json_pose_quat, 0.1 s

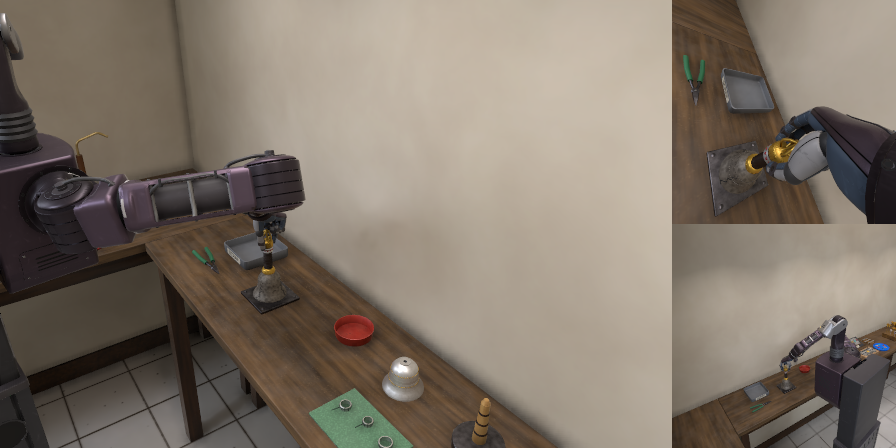R 494 -69 159, -1 0 -100, 86 52 -1, 28, tips 14 19 104, 21 59 105, 4 60 105, -8 34 48, -18 34 44. Base. Camera -146 -967 768, 62 64 -46, 72 -69 1
{"arm": {"position": [0.494, -0.069, 0.159], "rotation": [0.003, -0.491, -0.871, 0.003], "gripper": 0.028, "thumb": [0.014, 0.019, 0.104], "index": [0.021, 0.059, 0.105], "middle": [0.004, 0.060, 0.105], "ring": [-0.008, 0.034, 0.048], "little": [-0.018, 0.034, 0.044]}, "base": [0.000, 0.000, 0.000]}

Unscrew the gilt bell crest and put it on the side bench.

{"arm": {"position": [0.496, -0.069, 0.160], "rotation": [0.001, -0.675, -0.737, -0.001], "gripper": 0.031, "thumb": [0.014, 0.018, 0.104], "index": [0.020, 0.061, 0.105], "middle": [0.004, 0.061, 0.105], "ring": [-0.008, 0.035, 0.048], "little": [-0.018, 0.034, 0.043]}}
